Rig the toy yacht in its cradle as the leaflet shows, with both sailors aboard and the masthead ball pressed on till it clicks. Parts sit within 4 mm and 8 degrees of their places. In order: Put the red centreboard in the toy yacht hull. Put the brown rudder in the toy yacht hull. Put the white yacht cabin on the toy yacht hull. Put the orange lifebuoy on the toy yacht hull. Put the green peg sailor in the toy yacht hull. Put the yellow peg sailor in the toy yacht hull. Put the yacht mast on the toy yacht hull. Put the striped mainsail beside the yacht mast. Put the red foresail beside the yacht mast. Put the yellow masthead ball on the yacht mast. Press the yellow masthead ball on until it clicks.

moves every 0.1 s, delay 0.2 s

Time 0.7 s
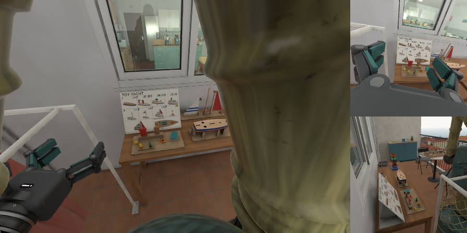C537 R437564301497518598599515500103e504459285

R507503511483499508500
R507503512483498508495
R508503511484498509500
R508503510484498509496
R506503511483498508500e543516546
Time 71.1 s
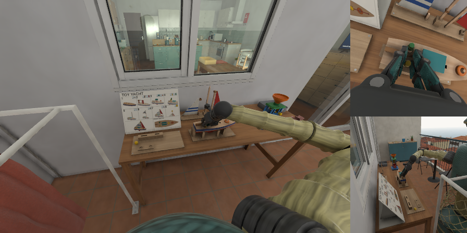C537 R553625399491582557598499518017e666587312

hold
hold
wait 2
R499500500500500500510
R499499500501500500506
hold
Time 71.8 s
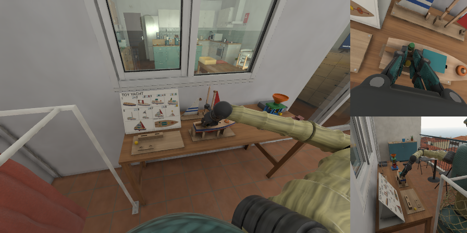C537 R552625399491582557598499518017e665586312

hold
hold
hold
hold
R500491499
R500481500
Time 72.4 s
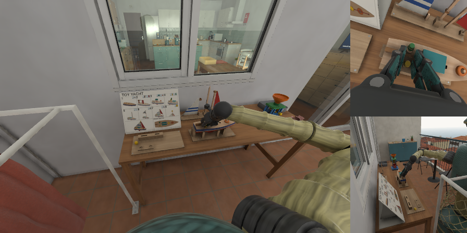C537 R552624399491581557598499518023e666586312

R500473500
R501468503499500500506
R506467511498500500500
R512470521498500499509
R518476532497500499500
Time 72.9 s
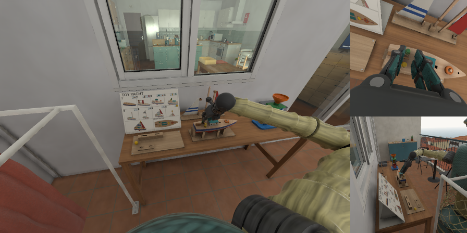C537 R554610401490582556598499518029e665584314

R521482540497501499506
R522487544497501499500
R522491545497500499500
R520494546497500499500
R517496547498501499500
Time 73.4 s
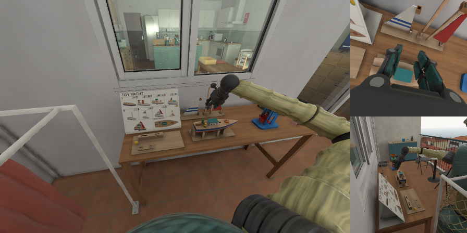C537 R565601422491586551598499518040e662577319

R511497545498501499500
R506498540498500499500
R502498530
R499499519
R499500509
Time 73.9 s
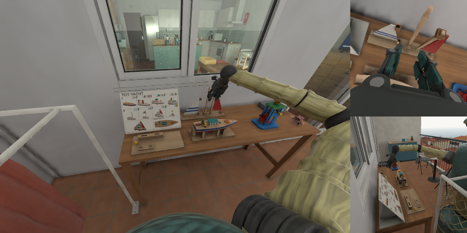C537 R571599446493588546598499517040e656565329

R499500502
hold
hold
hold
R498501505500500500493
R497502512500500500485
